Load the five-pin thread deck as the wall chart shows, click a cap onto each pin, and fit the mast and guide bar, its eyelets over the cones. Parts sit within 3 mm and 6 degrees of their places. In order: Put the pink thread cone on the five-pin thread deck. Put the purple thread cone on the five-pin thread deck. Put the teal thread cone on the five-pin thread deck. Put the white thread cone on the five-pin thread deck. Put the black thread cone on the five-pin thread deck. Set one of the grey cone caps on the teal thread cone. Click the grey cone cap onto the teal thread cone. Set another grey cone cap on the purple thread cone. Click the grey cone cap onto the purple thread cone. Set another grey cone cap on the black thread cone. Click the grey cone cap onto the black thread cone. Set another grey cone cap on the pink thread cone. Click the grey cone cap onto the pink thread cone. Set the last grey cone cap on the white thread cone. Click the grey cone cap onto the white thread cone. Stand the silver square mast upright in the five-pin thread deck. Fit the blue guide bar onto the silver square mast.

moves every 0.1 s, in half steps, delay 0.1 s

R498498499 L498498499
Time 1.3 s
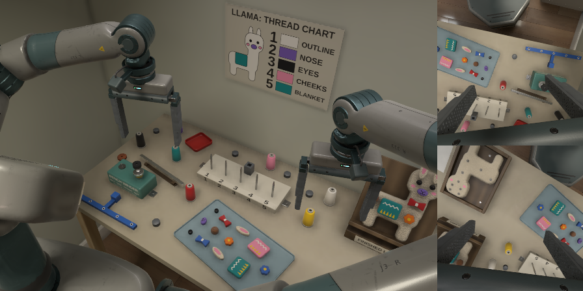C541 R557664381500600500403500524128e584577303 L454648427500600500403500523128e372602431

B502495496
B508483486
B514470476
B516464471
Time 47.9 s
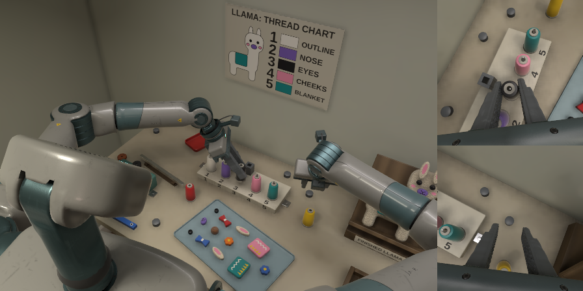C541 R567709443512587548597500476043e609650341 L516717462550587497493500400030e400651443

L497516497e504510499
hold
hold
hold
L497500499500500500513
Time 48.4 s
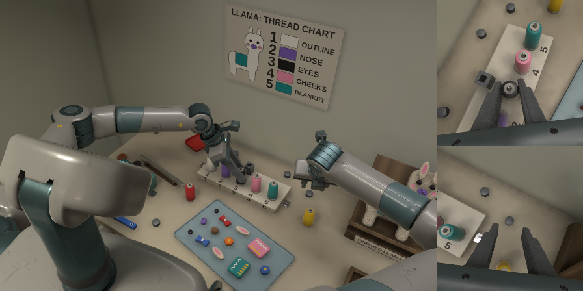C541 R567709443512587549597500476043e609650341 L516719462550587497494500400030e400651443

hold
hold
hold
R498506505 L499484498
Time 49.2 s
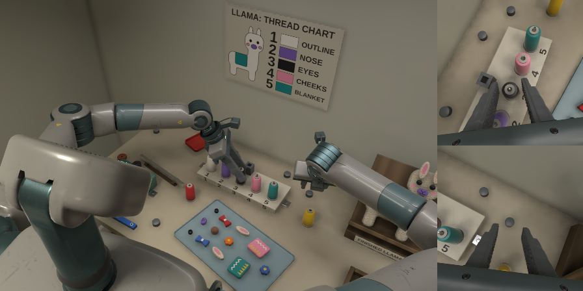C541 R568714446512587548597500476043e607653343 L516713462550587497494500400043e400647444

R505564535 L497410499
R506558532 L497436497
R505550528 L497462497
R504536522
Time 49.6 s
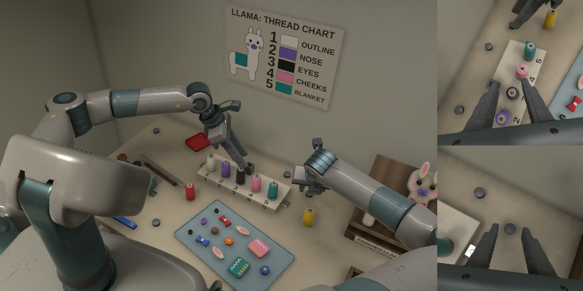C541 R569724451512587548597500476043e605658347 L516700462550587497494500400043e399641444

R501522513 L497492499
hold
hold
hold
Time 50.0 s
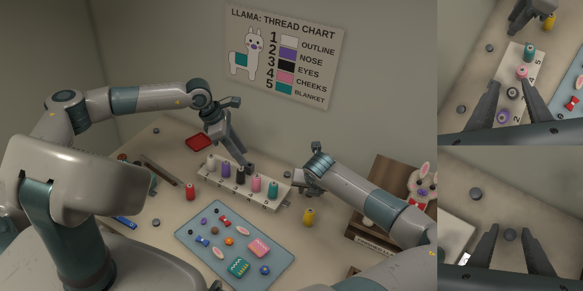C541 R569728454512587548597500476043e604660348 L516698462550587497494500400043e399640444

hold
R497496499500500500460
R497496499500500500460
R499496498500500500462
hold
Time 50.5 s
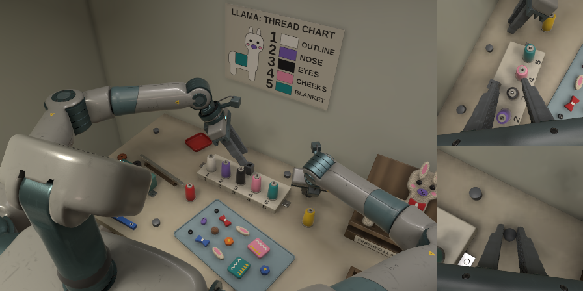C541 R569728454512587548597500476023e604660348 L516698462550587497493500400043e399640444

R499482498e501488504 L484500491500502500500
R497456499e504472505 L460504480
R495418498 L426508465500504500500
R493384499 L395512454500506500500
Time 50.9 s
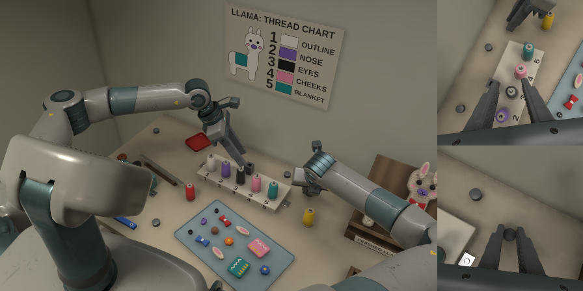C541 R570725454512587549597500476023e605656348 L513699461550587497493500400043e394641444

R476368494500492500500 L374516445500508500500
R451370490498482501500 L365518438498510501500
R421394484498470501500 L362518435498510501500e366506472
R395426480497460499500 L362518435498510501500
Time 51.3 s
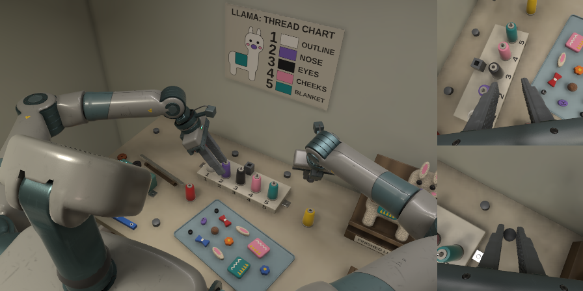C541 R565705453509587549598500482023e606647349 L494701452550587495489501401043e373642441

R379458477498452501500 L362518435498510501500
R372482476500450500500e485494527 L362520435498510501500
R386504479501456502500e484504526 L362520435498510501500
R411522482503466501500 L361518433498510501500
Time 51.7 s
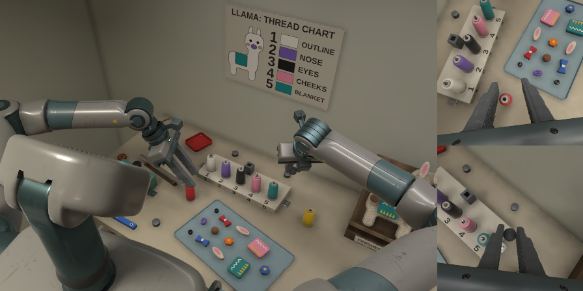C541 R547699450497587549600500507023e604645352 L472705442549587492484501401043e352643433

R444528488503478501500 L364518434498510501500
R471522492 L366518435498510501500
L380516442500508500500
R497502497500498500500 L401512451500506500500
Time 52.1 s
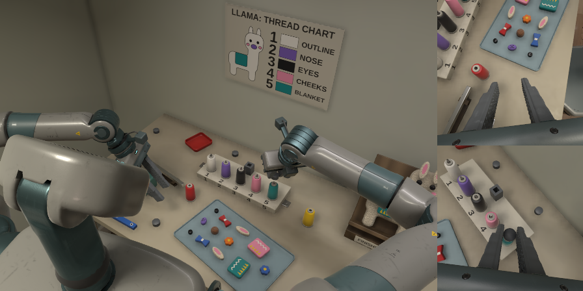C541 R537702448491586549598500519023e603648353 L450708432549587490479500402043e331644421

L430508465
L462504481498504501500
hold
hold
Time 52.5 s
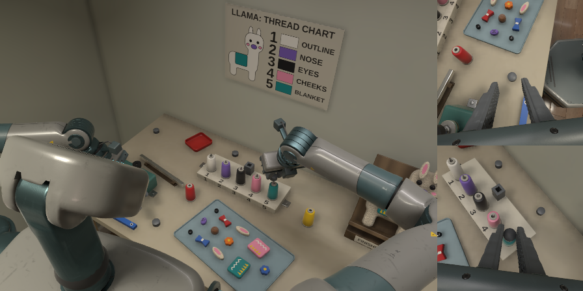C541 R537703448490587549598500520023e603648354 L439709427549586489477500403043e324644414

hold
hold
hold
hold
R501498497 L501498497
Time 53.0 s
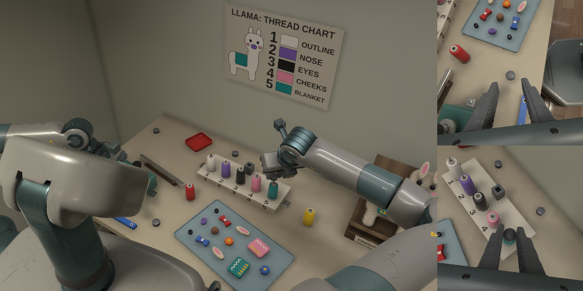C541 R537703448490587549598500520023e603648354 L439709427549586488476500403043e324644414

R503498497 L503498497
hold
hold
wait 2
R501510497
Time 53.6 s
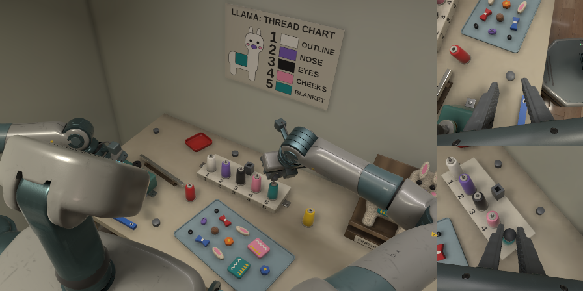C541 R537703448490587549598500520023e603648353 L439709427549586488476500403043e324644414

R502520495
R502528495
R500528496
hold
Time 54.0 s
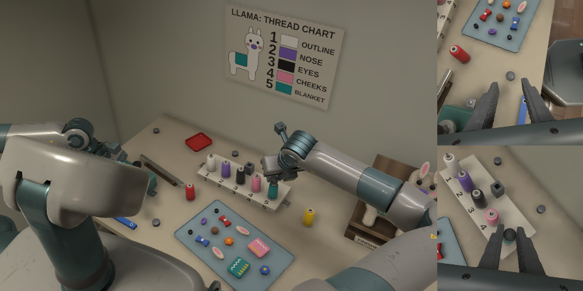C541 R538706447490587549598500519023e603650353 L439709427549586488476500403043e324644414

R499508498
hold
hold
R501500497500500500510
hold
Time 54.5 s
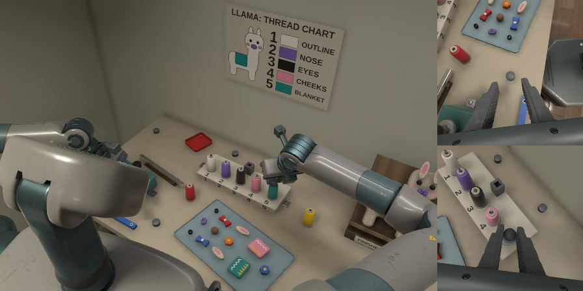C541 R538708447490587549598500519023e603651353 L439709427549586488476500403043e324644414

hold
hold
R499494498
R499476503
R498460505
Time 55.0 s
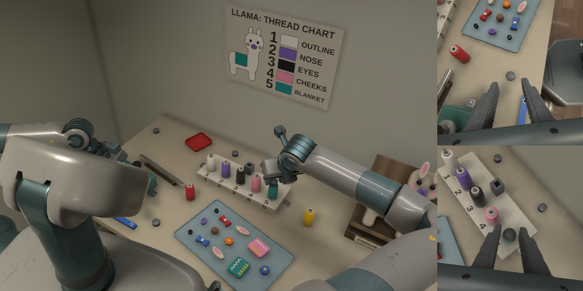C541 R538708447490587549598500519033e603650353 L439709427549586488476500403043e324644414

R498462505
hold
hold
R501496497
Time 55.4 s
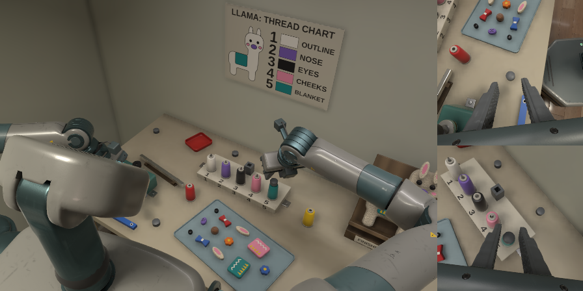C541 R537703448490587549598500520033e603648354 L439709427549586488476500403043e324644414

hold
R501496497500500500467
hold
hold
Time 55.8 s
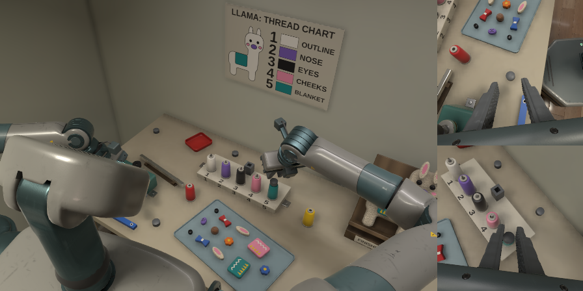C541 R537702448490587549598500520000e603648354 L439709427549586488476500403043e324644414

hold
R499506498
R499518498
R499532498
R501538497
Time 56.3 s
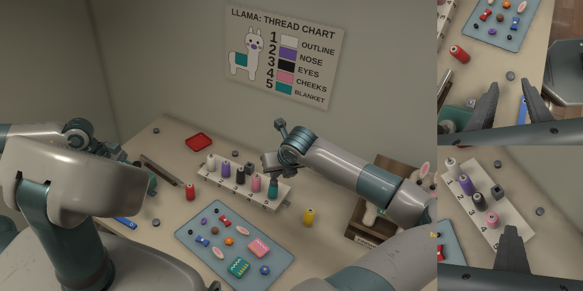C541 R537704448490587549598500520000e602649354 L439709427549586488476500403043e324644414

R501540497e496516501
R501550497
R501554497
hold
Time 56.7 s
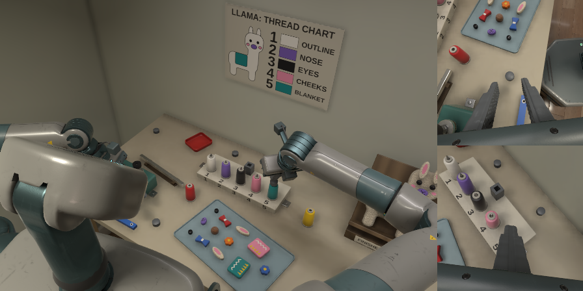C541 R537705448490585551598499519000e603650353 L439709426549586488476500403043e324644414

hold
hold
hold
hold
R501538497 L513518501
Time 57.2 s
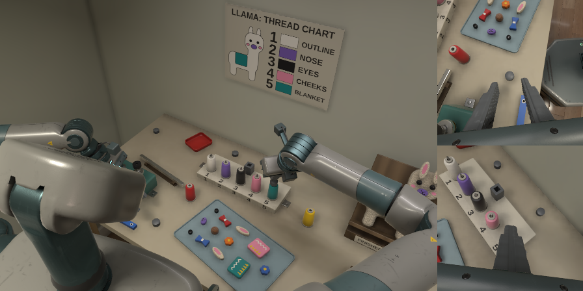C541 R537705448490585552598499520000e603650353 L439709426549586488476500403043e324645414

R501518497 L525538499e517508517
R501494497 L535558497e529518525
R501470497 L540564493e535526527
R499454498 L539562489
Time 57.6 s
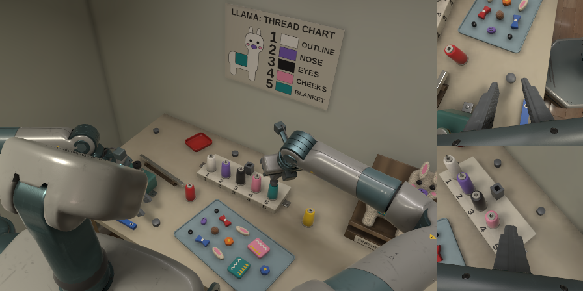C541 R538705449490587549598500520000e603649354 L443717427549586488476499403043e328647418

R499446496 L535558486
R498460494 L529552486
L526546490
L517532495
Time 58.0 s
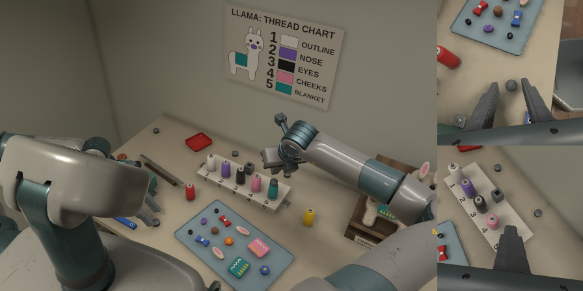C541 R537698448490587549598500520000e603645354 L449726425549586488476500403043e333652421

hold
hold
hold
L500498496
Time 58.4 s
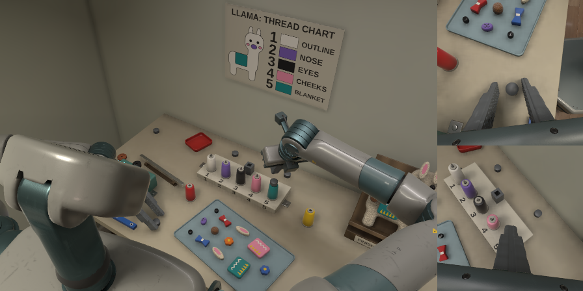C541 R537698449490587549598500520000e603645354 L450728425549586488476500403043e334654421

hold
L501498497500500500460
L499500498500500500460
L499500498500500500477
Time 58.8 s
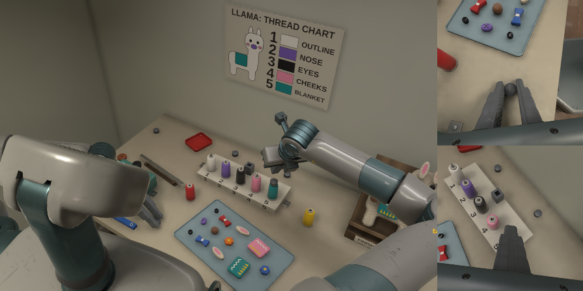C541 R537698449490587549598500520000e603645354 L450728425549586488476500403023e334654421

hold
L499486498
L499460498
L503424501500498500500
L509394505501496502500
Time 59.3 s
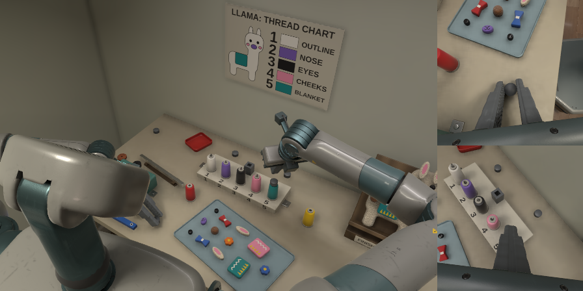C541 R537698449490587549598500520000e603645354 L450721425549586488477500403023e334652421

L525384518501492502500e520444522
L549390536501484504500
R501498497 L573412559501474504500
L592440575500466504500
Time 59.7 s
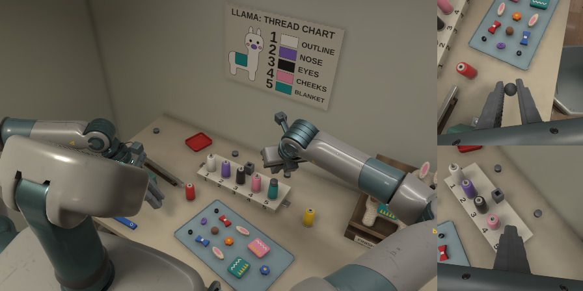C541 R537698448490587549598500519000e603645354 L456706430548587492484500401023e339643426

L603464586501462504500
L610476592501460502500e614486558
L611482594503458501500e613490552
L611484594504458499500e617486546
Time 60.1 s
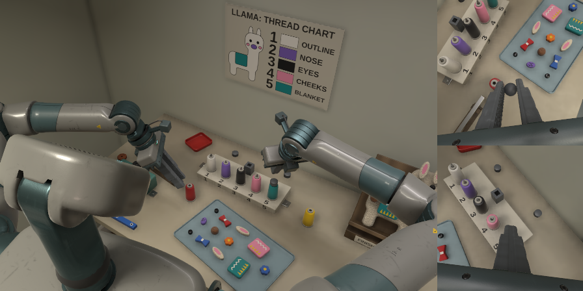C541 R538698449490587549598500519000e603645354 L473702444547588501505499400023e357641436

L611484594504458499500e617494539
L611484594503458497500e619494534
L608486593503458497500
L603492590504458494500
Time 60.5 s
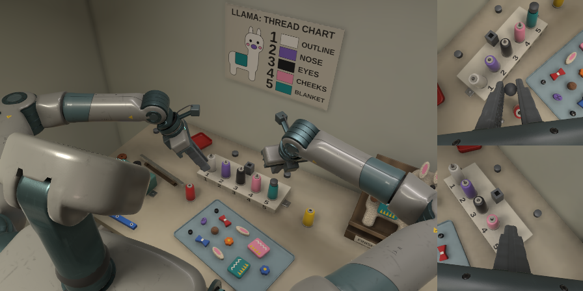C541 R538698448490587549598500519000e603645354 L491699460546588513528499404023e375639442

L589504577504464494500
L563520556504474494500
L537526535503484497500
L517520517
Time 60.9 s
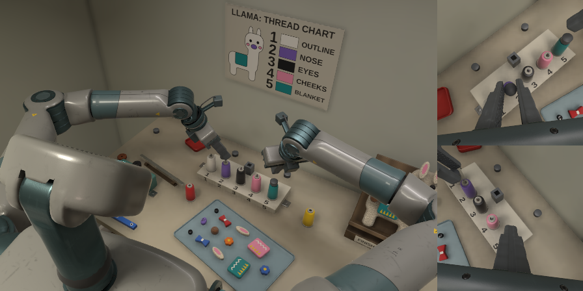C541 R538698448490587549598500519000e603645354 L503701470545587521543500410023e388641444

hold
hold
hold
hold
hold
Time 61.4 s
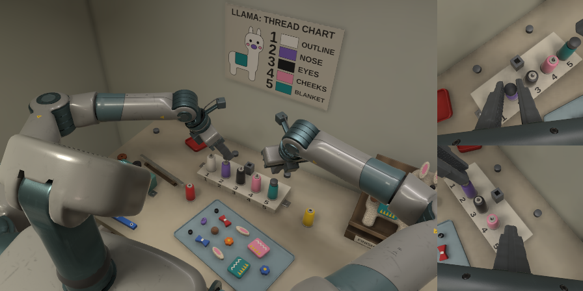C541 R538698448490587549598500520000e603645354 L504703471545587522544500410023e389642444

L497498499
L496498500
hold
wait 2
L497510497
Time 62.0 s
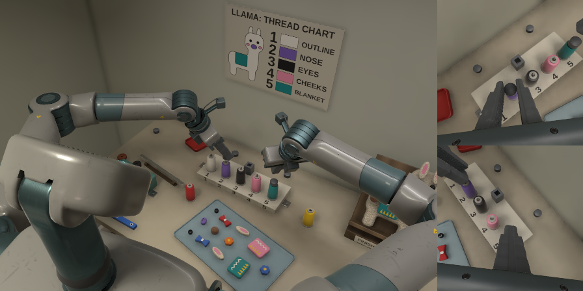C541 R538698448490587549598500520000e603645354 L503703471545587522544500410023e389642444

L494520496
L494526496
L497526497
hold
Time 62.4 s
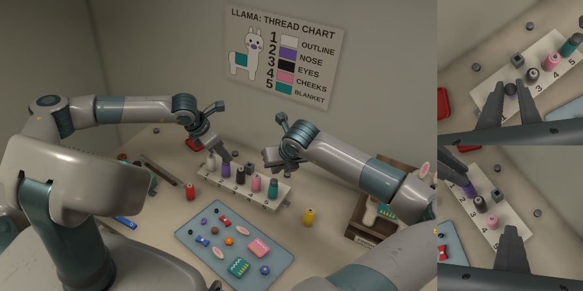C541 R538698448490587549598500520000e603645354 L503707471545587522544500410023e388644443

hold
L497504499
hold
hold
L497500499500500500510
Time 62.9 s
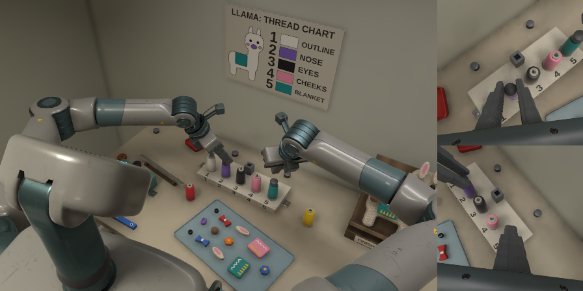C541 R538698448490587549598500520000e603645354 L503707471545586522544500410023e388645443

hold
L499498498
hold
L501486497
L504468500
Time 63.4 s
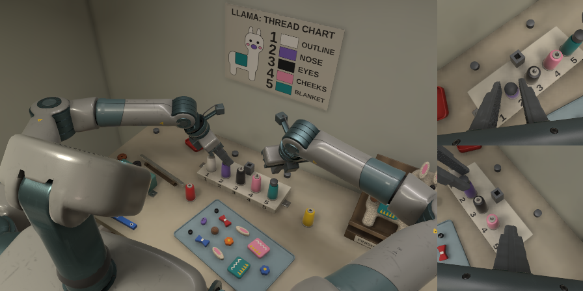C541 R538698448490587549598500520000e603645354 L503708471545587522544500410033e389645443

L504460500
L503468501
hold
hold
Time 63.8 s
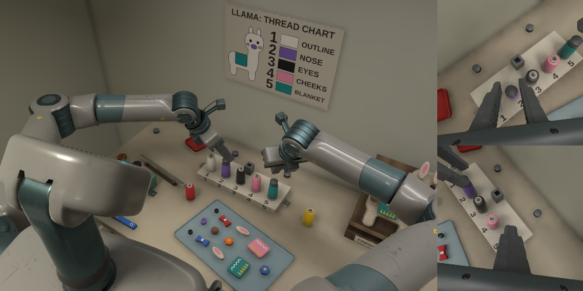C541 R538698448490587549598500520000e603645354 L504703471545587522544500410033e389642444

hold
L499498498500500500467
hold
hold
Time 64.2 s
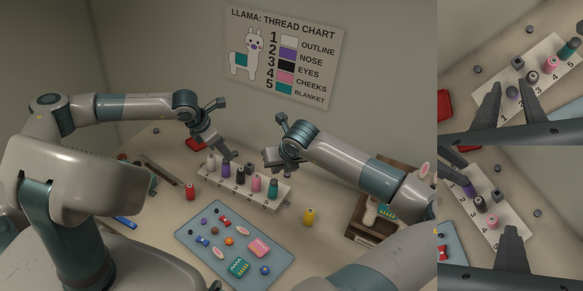C541 R538698448490587549598500520000e603645354 L504703471545587522544500410006e389642444

hold
L497500499
L497510499e504502500
L497524499
L499534498
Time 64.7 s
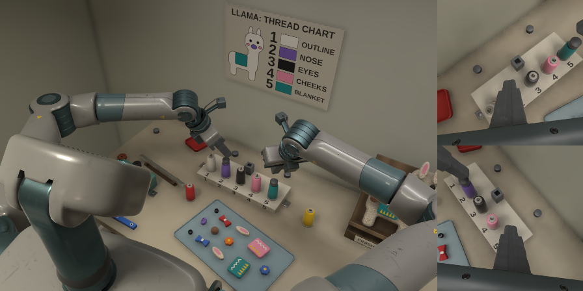C541 R538698448490587549598500520000e603645354 L504704471545587522544500410000e389642444

L499540498
L497544497
L497552499
L497554499
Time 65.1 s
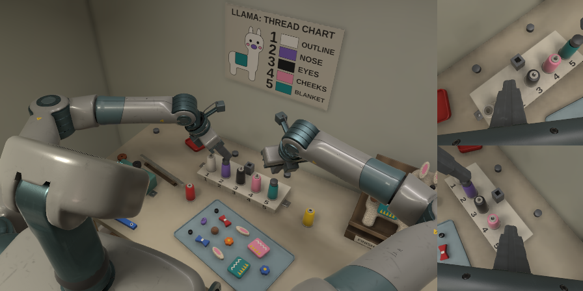C541 R537697448490587549598500520000e603645354 L504705471546586523544501410000e389644443

hold
hold
hold
hold
